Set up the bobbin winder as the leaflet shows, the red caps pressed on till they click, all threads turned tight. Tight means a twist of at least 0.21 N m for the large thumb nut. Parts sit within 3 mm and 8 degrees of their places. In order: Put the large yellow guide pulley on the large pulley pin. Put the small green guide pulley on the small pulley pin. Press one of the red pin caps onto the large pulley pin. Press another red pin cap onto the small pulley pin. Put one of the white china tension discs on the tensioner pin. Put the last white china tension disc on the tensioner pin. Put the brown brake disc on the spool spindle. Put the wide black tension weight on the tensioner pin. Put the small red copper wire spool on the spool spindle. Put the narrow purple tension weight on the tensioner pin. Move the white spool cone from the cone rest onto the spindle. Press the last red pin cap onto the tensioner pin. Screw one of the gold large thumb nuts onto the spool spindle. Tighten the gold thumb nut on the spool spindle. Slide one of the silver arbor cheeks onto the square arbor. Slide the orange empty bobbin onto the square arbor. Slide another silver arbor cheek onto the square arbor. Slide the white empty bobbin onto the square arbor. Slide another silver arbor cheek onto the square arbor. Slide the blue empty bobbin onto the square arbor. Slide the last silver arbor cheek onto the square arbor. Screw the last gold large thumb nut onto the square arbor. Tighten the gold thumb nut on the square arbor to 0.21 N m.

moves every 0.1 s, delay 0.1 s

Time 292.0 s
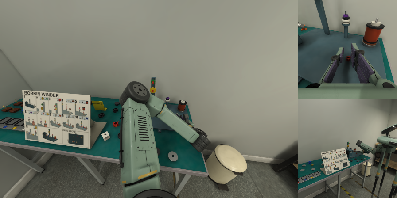C535 R543628369480531593598500521020e482557328

R496499499
R496499499
R496499499
R495500499
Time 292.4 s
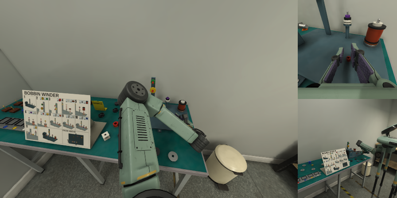C535 R541627369480531593598500521020e481556327

R495500499
hold
R498500500
hold
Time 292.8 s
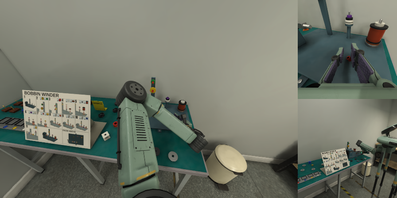C535 R539627368480531593598500521020e480556327

hold
hold
hold
hold
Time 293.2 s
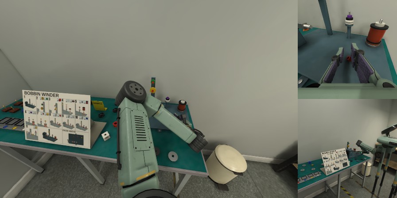C535 R539627368480531593598500521020e480556327

R499500500
R498500500
R497499499
R497499499
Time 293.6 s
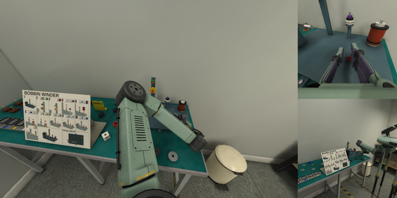C535 R539627368480531593598500521020e479556327

R497500499
R497500500
R497500500
R496500499
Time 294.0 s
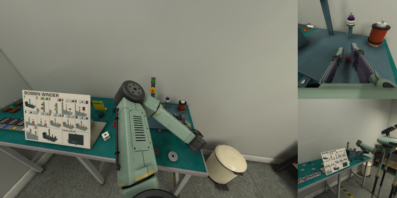C535 R538627368480531593598500521020e478556326

R496501499
R496501499
R497501499
R497501499
